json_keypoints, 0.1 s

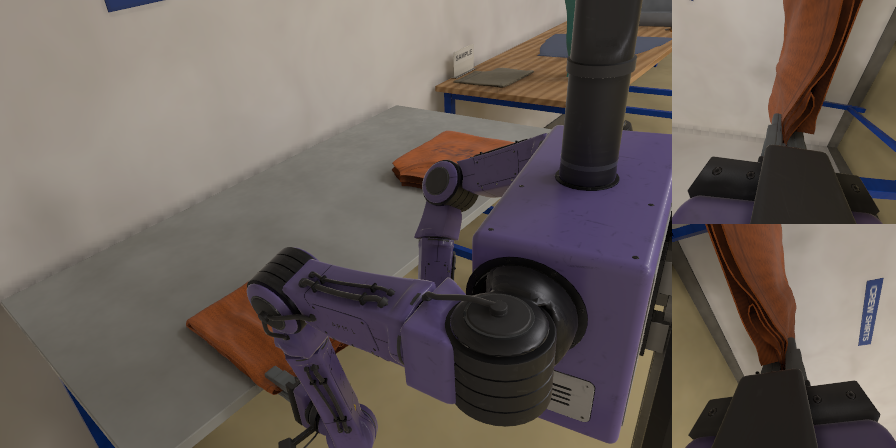R 498 -87 808, 98 -18 -4, 4 -1 100, 10. L 541 125 807, 98 -18 -3, -3 0 -100, 9. Base. Camera -44 611 1557, 53 -68 -50, -83 -55 -13
{"right": {"points": [379.8, -65.8, 812.9, 497.2, -87.0, 793.5, 498.3, -87.3, 823.4]}, "left": {"points": [422.8, 146.8, 810.9, 540.2, 124.8, 792.1, 541.2, 124.7, 821.4]}, "base": [0.0, 0.0, 0.000]}

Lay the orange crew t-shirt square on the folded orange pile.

{"right": {"points": [381.4, -66.2, 825.4, 498.4, -88.0, 805.1, 499.9, -88.2, 830.5]}, "left": {"points": [423.8, 146.6, 824.7, 540.7, 124.8, 804.6, 542.3, 124.5, 828.9]}}
